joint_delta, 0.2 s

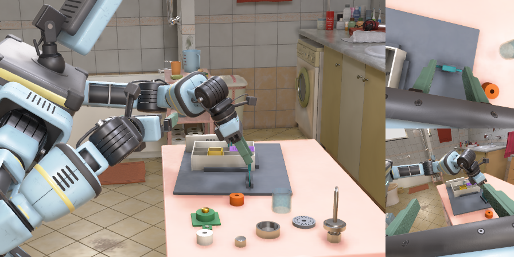R joints -6 67 60 133 -30 53 -55, 353 -285 283, 35 93 -7, 93 -35 9, 110. L joints 111 6 -72 76 -126 87 52, 641 -29 90, 46 -10 -88, -23 -97 -1, 46. Torso joints 367. Base. Camera 286 -1466 603, 13 95 -28, 99 -15 -2

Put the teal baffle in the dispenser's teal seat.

L490500492500489491511500 B500500500
